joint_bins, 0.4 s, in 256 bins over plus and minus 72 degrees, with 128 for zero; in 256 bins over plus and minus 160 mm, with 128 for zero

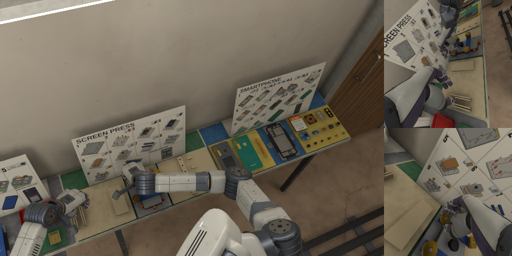R joints 49 11 -74 92 16 -80 66, 539 59 61, 1 0 -100, 99 14 1, 18, tips 9 31 123, 26 64 125, 6 63 124, -10 43 56, -22 42 51. L joints 26 64 -37 110 80 -57 -25, 479 265 119, 0 0 -100, -57 82 0, 26, tips 15 -26 124, 24 -68 125, 7 -67 125, -10 -41 66, -21 -39 59. Torso joints 813. Base. Camera -12 158 1404, 44 -27 -86, -40 -91 8

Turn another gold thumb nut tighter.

128 128 128 128 128 128 128 82 114 95 140 132 149 133 129 144 133 128 129 129 128 127 129 128 128 128 128 128 128 128 69 128 128 128 128 128 128 128 128 128 128 128 128 128 128 128 128 128 128 128
